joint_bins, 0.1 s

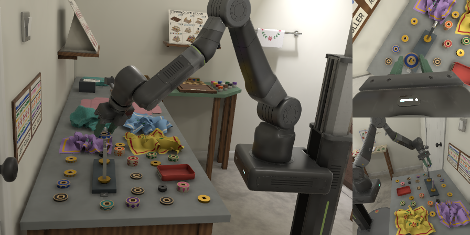R joints -27 47 80 -43 51 -79, 671 121 202, 37 -40 -84, -73 -68 0, 43. Torso joints 482. Base. Camera 530 1231 592, -8 -96 -28, -100 6 8

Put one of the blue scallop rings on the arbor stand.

128 128 129 127 127 129 76 128 128 128 128
